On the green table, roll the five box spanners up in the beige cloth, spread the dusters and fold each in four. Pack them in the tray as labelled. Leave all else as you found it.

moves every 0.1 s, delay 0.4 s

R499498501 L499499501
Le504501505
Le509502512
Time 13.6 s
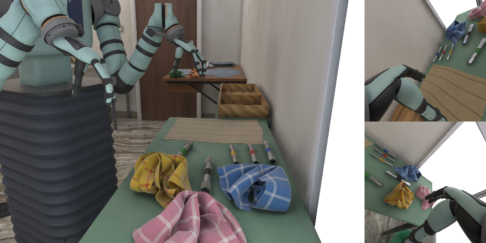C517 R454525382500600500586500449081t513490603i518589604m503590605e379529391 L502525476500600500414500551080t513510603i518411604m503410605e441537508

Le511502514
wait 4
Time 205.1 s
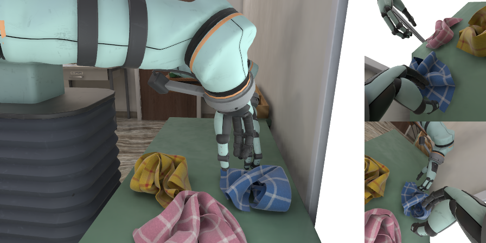C517 R517543349500600500556500583040t513513604i518566605m503566605e437489308 L531562389500600501485499599036t513485604i517437605m503436605e482511468

R499497501e502501499 Le503504501
Re502503498 Le505509504
Re502506497 L499498501e506513505
Re502507496 Le507515505
R499497501e502509496 L499497501e508517506
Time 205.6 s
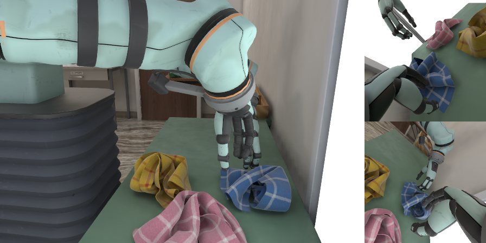C517 R517543349500600500556500583040t513513604i518566605m503566605e437489307 L531562389500600500485500599036t513485604i517437605m503436605e483511468

Re503509496 Le510517506
Re503509496 Le510517505
Re503509496 Le510517504
R499498502e503509497 Le509515503
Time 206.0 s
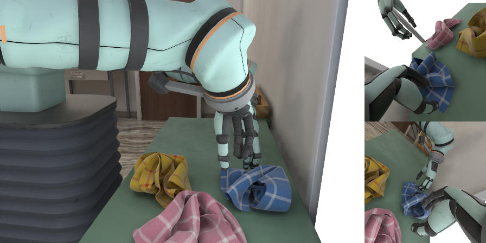C517 R517543349500600500556500583040t513513604i518566605m503566605e438492305 L531562389500600500485500599036t513485604i517436605m503436605e486518471

Re503509498 L499498501e508513502
R499498501e503507498 L499499501e506510501
R499499501e503506499 Le505507500
R499499501 L499499501
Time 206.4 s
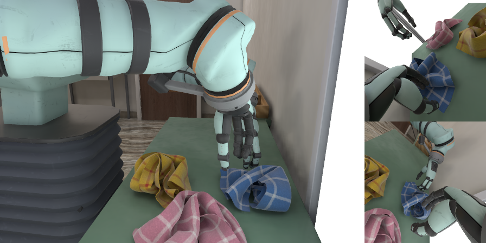C517 R518543349500600500556500583040t513513604i518566605m503566605e438496303 L531562389500600500485500599036t513485604i517436605m503436605e490526474

hold
hold
hold
L499499501
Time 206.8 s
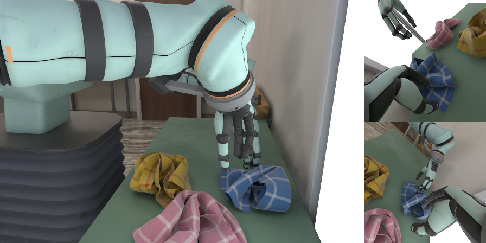C517 R518543349500600500556500583040t513513604i518566605m503566605e438498302 L531562389500600500485500599036t513485604i517436605m503436605e493530474

hold
L499501501499501500500
L500504500499505500500
L500507499500508500500t500501500i500499500m500499500
L500508498500509500500
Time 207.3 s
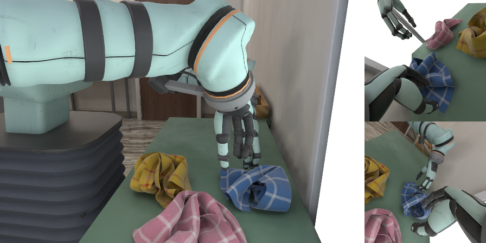C517 R518543349500600500556500583040t513513604i518566605m503566605e438498302 L531562389500600500485500599036t513485604i517436605m503436605e492530474

L500507498499507500500
L500505499
L499505500500501500500
L498505501
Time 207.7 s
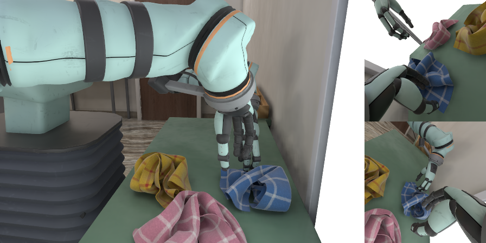C517 R517543349500600500556500583040t513513604i518566605m503566605e438498302 L531566388500600500495500600037t513486604i517436605m503435605e492529472

L498503501
hold
hold
hold
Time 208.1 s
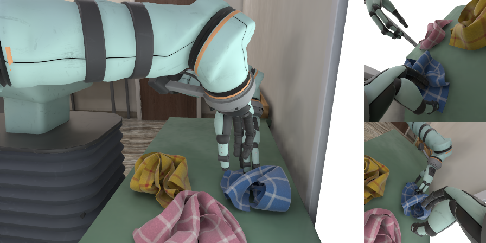C517 R517543349500600500556500583040t513513604i518566605m503566605e438498302 L531568388500600499498501600038t513486604i517436605m503435605e491530470

L499500502i501500500
L499501501
L499501501
hold
L499501502
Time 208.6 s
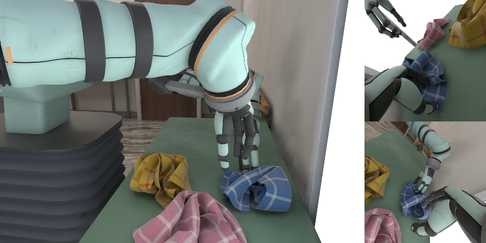C517 R517543349500600500556500583040t513513604i518566605m503566605e439498302 L531569388500600499498501600038t513486604i518435605m503435605e491530471

Lt500498500i500501500m500501500
L499502501t500494499i500503500m500502500
Lt501485498i499509499m500504500
Lt502478494i499514497m500507498
Lt502481495i500514497m500507498
Lt501491497i500509498m500505499
L499501502t500501502i500502501m500502501
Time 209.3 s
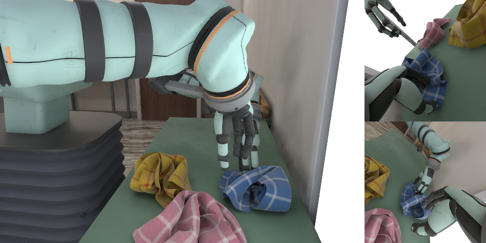C517 R517543349500600500556500583040t513513604i518566605m503566605e439498302 L531569387500600499498501600033t512483604i518437605m503437605e491530470

L499501502t499506503i500499501
L499502502t499507503i500498501
Li500498501m500500501
Lt499504501
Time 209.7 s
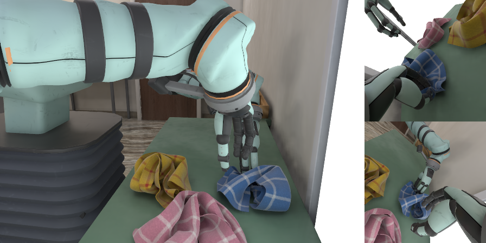C517 R518543349500600500556500583040t513513604i518566605m503566605e439498302 L531570387500600499498501600005t514465600i517449603m504445603e491530470

Lt499504502i500497502m500499501
L500502501t499507502i501495502m500497501
Lt500509502i501493502m500496501
L499502502t500509501i500492501m500496501
Lt500509501i500492501m500496501
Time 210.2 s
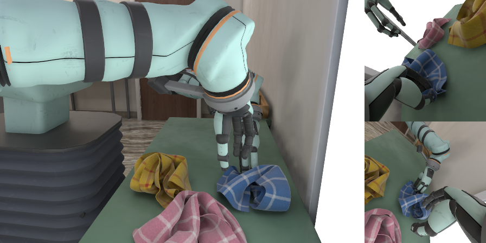C517 R517543349500600500556500583040t513513604i518566605m503566605e439498302 L531570387500600499498501600010t513470603i517449604m504446604e491530470

Lt500508501i500492502
Lt500508501
Lt500503500i500496501m500500501
L499502501t500496500i500499500m500501500
